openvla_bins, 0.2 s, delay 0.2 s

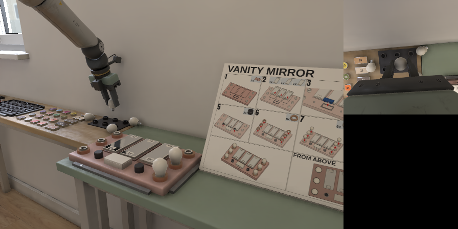R -234 -47 992, 17 82 54, 85 15 -51, 33. Base. Camera 1061, -1 -95 -30

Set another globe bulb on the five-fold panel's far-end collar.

155 137 97 128 128 128 65 128 128 128
